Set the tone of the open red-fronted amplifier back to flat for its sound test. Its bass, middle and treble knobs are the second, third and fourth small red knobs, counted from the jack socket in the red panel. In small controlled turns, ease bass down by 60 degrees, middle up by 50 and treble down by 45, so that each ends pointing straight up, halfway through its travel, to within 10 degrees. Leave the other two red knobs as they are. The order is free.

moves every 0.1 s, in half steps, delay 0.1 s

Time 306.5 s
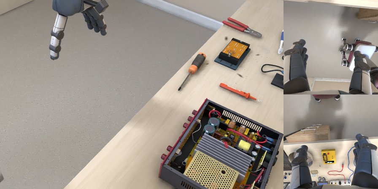C545 R419620289500600500558500581126t500425645i523574647m500574647r477574647e362541237 L467603398500600500442500419126t500576645i523426647m500426647r477426647e415522342

hold
Li500498499r500498499
Li500490495r500490495
Li500486493r500486493
Li500480489r500480489
Li500485491r500484491
Li500487491r500487491
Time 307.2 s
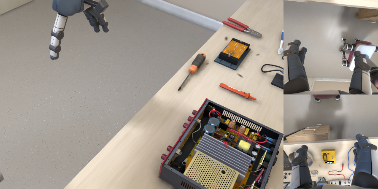C545 R419620289500600500558500581126t500425645i523574647m500574647r477574647e362541237 L467603398500600500442500419126t500576645i523409638m500426647r477409638e415522342

Li500490492r500491492
hold
Lt500499500m500501500
L504502499502500498500t500491500m500509500
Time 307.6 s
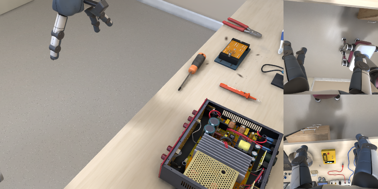C545 R419620289500600500558500581126t500425645i523574647m500574647r477574647e362541237 L467603398500600500442500419126t500576645i523398630m500426647r477399630e415522342

L508504499503502495500t500488500m500512500e504510487
L514506497505504493500t500489500m500511500e505514481
L522510496508504490500t500491499m500511499
L531514492510506486500t500492500m500511500
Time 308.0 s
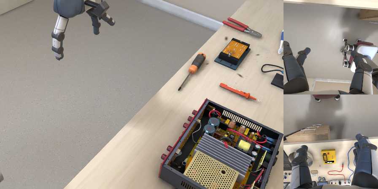C545 R419620289500600500558500581126t500425645i523574647m500574647r477574647e362541237 L469604398504600503441504420108t500564645i523397629m500438647r477398629e415525339

L537518491513508481500t500493500m500511500
L543522490515508481500t500494500m500512500
L547526487517506481500t500493500m500512500e494506489
L550530487517506483500t500493499m500512500e494496501
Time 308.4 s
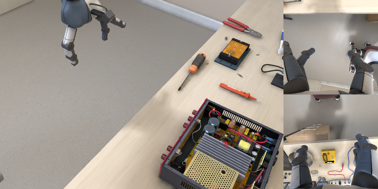C545 R419620289500600500558500581126t500425645i523574647m500574647r477574647e362541237 L477608396516598512438519424087t500557646i523397629m500452647r477398629e414527335

L550528487515508483500t500492499m500512500
L550528487516508485500t500491500m500512500e509510494
L550532485516506487500t500491500m500512500
L552534484514506487500t500491500m500512500
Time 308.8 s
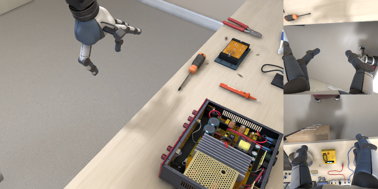C545 R419620289500600500558500581126t500425645i523574647m500574647r477574647e362541237 L488614394528594522437535430065t500549645i523397629m500466647r477398629e416529334

L554534484514506487500t500491500m500512500
L554536484514506487500t500490500m500505500
L554538482512506488500t500488500m500505500
L554538484510506488500t500488500m500503500
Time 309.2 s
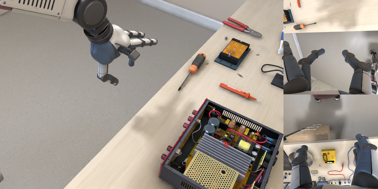C545 R419620289500600500558500581126t500425645i523574647m500574647r477574647e362541237 L500622390537588530438547437044t500539645i523397629m500477647r477398629e422536331

L554536484508508488500t500488500
L552536484504510487500t500488500
L552536484501512486500t500493498i500502502m500511496r500501501
L548536487497514484500t500496500i500501500m500501500r500500501
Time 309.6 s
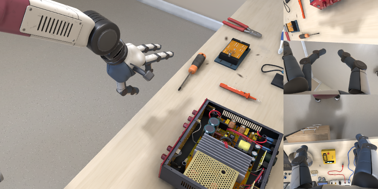C545 R419620289500600500558500581126t500425645i523574647m500574647r477574647e362541237 L511630387546583531439555443028t500526645i523397629m500480647r477398629e429539333

L545536490495516483500t500495498i500501501m500507498
L537534493491516481500t500489497i500503503m500513495r500503503e552436696
L533526492486518478500t500498500i500497497m500496501r500501500e546454709
L532516488483520475500t500501501i500497497e536488666
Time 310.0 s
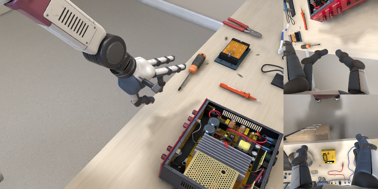C545 R419620289500600500558500581126t500425645i523574647m500574647r477574647e362541237 L520637385558578523440560447010t500519643i523400632m500491643r477399630e439529365

L528514489481520475500r500498498e526508611
L521516492479520475500i500499499e524518585
L517516495477520476500r500499500e523524581
L514512497477522476500e521528582
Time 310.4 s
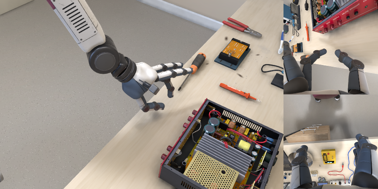C545 R419620289500600500558500581126t500425645i523574647m500574647r477574647e362541237 L526640383573568504444564447023t500521644i523397629m500481646r477397629e444532385

L512512500477522474500e521536584
L512512500477520474500e521544580
L510510500477520474500e518544568
L506506501479518475500e519546549
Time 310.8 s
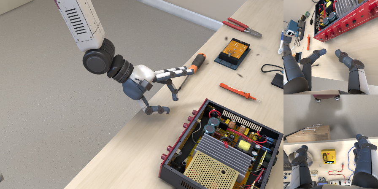C545 R419620289500600500558500581126t500425645i523574647m500574647r477574647e362541237 L529642382583552482448564444023t500521645i523397629m500480646r477397629e448541400

L504506501482516477500e518538531
L504506501485512482500e518538519
L504504501487510486500e514530512
L502502502490508490500e511522506
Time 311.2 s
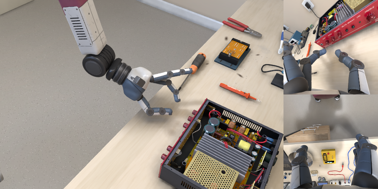C545 R419620289500600500558500581126t500425645i523574647m500574647r477574647e362541237 L530643382587537468451564441023t500521645i523397629m500480646r477397629e452548404

L502500502492506491500e510516498
L500502500495504495500
Le508508486
L502500500500500498500
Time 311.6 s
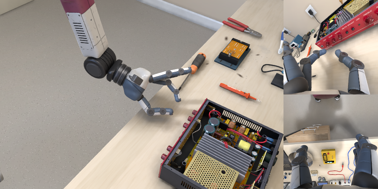C545 R419620289500600500558500581126t500425645i523574647m500574647r477574647e362541237 L531643382588530463452564440023t500521645i523397629m500480646r477397629e453550404

hold
hold
hold
hold
L501504496508496501500e508496456
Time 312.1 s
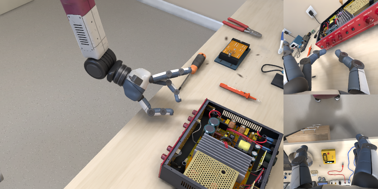C545 R419620289500600500558500581126t500425645i523574647m500574647r477574647e362541237 L531643382588530463453564440023t500521645i523397629m500480646r477397629e454550403

L506506491518490499500e514492418
L512508486524486498500e514496410
L512506486526484497500
L512508486528484499500
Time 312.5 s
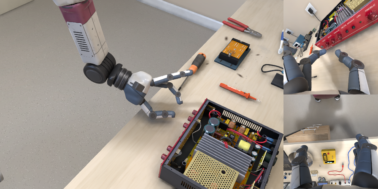C545 R419620289500600500558500581126t500425645i523574647m500574647r477574647e362542236 L532644380591533473458572445023t500521645i523397629m500480646r477397629e456550386

L513506483528484497500
L514506485528482497500
L514506487528482497500
L512504486524486498500
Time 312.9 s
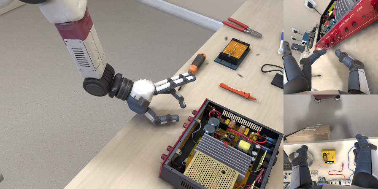C545 R419619289500600500558500581126t500425645i523574647m500574647r477574647e362541236 L535646378593534491465583456023t500521645i523397629m500480646r477397629e456551369

L510504488520488498500
L512502490514492499500
L516500487
L516500489
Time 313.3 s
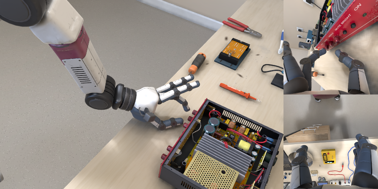C545 R419620289500600500558500581126t500425645i523574647m500574647r477574647e362542236 L538646375594534502469588465023t500521645i523397629m500480646r477397629e454554360

L515500491
L509500494
L507500495
hold
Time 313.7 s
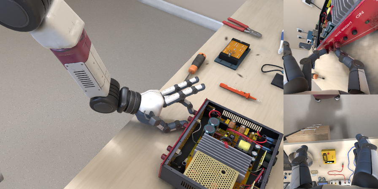C545 R419620289500600500558500581126t500425645i523574647m500574647r477574647e362542236 L540646373594534502469588465023t500521645i523397629m500480646r477397629e455554359

hold
hold
Lt500496500m500505500
hold
L500502502
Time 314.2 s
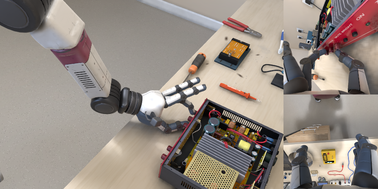C545 R419620289500600500558500581126t500425645i523574647m500574647r477574647e362542236 L541646373594534502469588465020t500520645i523397629m500482647r477397629e455555359

Lt500496500m500505500
L500500500t500496500m500505500
Lt500496500m500505500
Lt500499500m500501499
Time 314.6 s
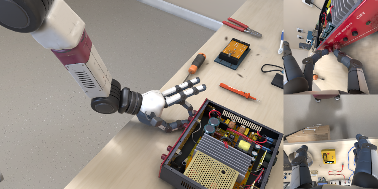C545 R419620289500600500558500581126t500425645i523574647m500574647r477574647e362542236 L541646373594534502469588465012t500516645i523397629m500487647r477397629e455555359

L500500500498500500500t500491496i500503503m500515493r500502501
L500500500490504502500t500481491i500506505m500528484r500504504
L500500502482510503500t500475486i500506505m500536477r500506505
L501500504476514504500t500476487i500506505m500534478r500506505
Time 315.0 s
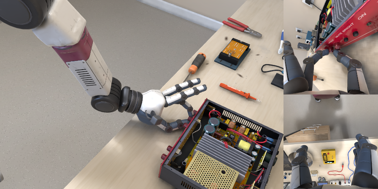C545 R419620289500600500558500581126t500425645i523574647m500574647r477574647e362542236 L541646373594535497467586460008t500515644i523402633m500489645r477401632e456553364

L501500504472516505500i500506505m500534479r500506505
L499498504469516506500i500507505r500506505
L499498504467516506500i500507505r500507505
L499500504466516504500
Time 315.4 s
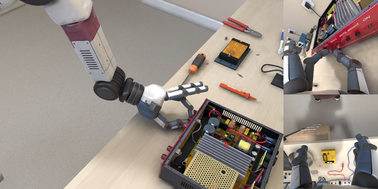C545 R419620289500600500558500581126t500425645i523574647m500574647r477574647e362542236 L541647374591536479458574447008t500514644i523409639m500489645r477408638e457552382

L499500504468516504500i500505503
L499500504472514503500r500503502
L498500502476510502500t500482492i500502501m500527486r500502501
L498498502486506501500t500494497i500498499m500510496r500501500
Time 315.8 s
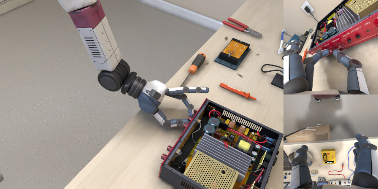C545 R419620289500600500558500581126t500425645i523574647m500574647r477574647e362542236 L541647374587532464452561437008t500514644i523414641m500489645r477412641e457555398

Lt500501500m500499500r500498499
Lt500502500m500498500
L500500500502500500500t500501500
L500500500510496500500
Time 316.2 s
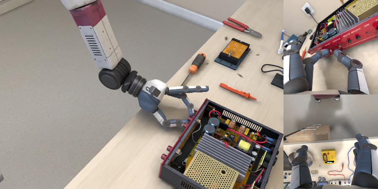C545 R419620289500600500558500581126t500425645i523574647m500574647r477574647e362542236 L541646374587532462451560437013t500517644i523411640m500487646r477410639e457556399

L500500498520492498500
L499498496526490497500
L499500496530488497500t500500499
L499500496532486496500
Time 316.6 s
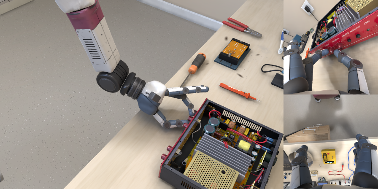C545 R419620289500600500558500581126t500425645i523574647m500574647r477574647e362542236 L541646374590536474456571445014t500518644i523411640m500486646r477410640e457553388

L499500496530484497500
L499500496530484495500
L499500496530484495500t500498501i500486489m500503501r500487489
L499500496528484495500t500502501
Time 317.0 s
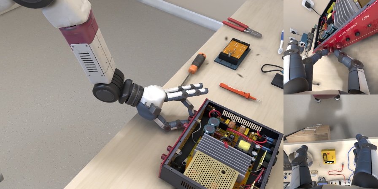C545 R419620289500600500558500581126t500425645i523574647m500574647r477574647e362542236 L541646373593536492464583457014t500518644i523409639m500486646r477409639e456552370

L499500496524486496500m500501500
L500502498513490496500t500492497i500497497m500513493r500495495
Lt500482492i500503502m500527484r500499499
Lt500476488i500507506m500534478r500503502
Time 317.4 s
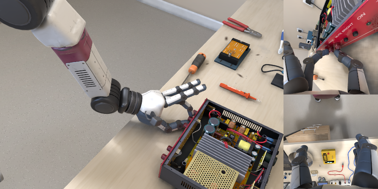C545 R419620289500600500558500581126t500425645i523574647m500574647r477574647e362542236 L541646373594533502470588464010t500516644i523400631m500489645r477403634e455555360

Lt500479489i500506505r500504503
L498500500492506503500t500478489i500506505m500534479r500504503
L498500502483512505500t500479490i500506505r500502501
L499498504475514507500i500507505r500501500
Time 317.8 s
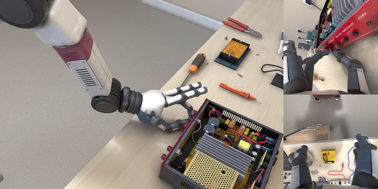C545 R419620289500600500558500581126t500425645i523574647m500574647r477574647e362542236 L541646373594535497467586461008t500515643i523406637m500489645r477411640e456553365

L499500504471516507500i500505503
L499500504469516506500e506496588
L499500504466518504500
L499500504466516504500
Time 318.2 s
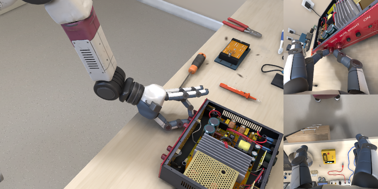C545 R419619289500600500558500581126t500425645i523574647m500574647r477574647e362541237 L541646374591536479459574447008t500515643i523416643m500490645r477415643e457552383

L499500504468516504500
L498500502472514503500
L498500502476512502500
L498500502484506501500
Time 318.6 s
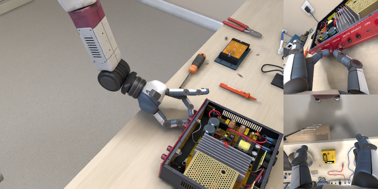C545 R419620289500600500558500581126t500425645i523574647m500574647r477574647e362541237 L541647374587533464452562438008t500515643i523416643m500490645r477416643e457555398

hold
hold
L498498500500502500500t500483493i500496498m500526486r500496498
Lt500494498i500499499m500510496r500499499
Lt500501500i500501500m500499500r500501500
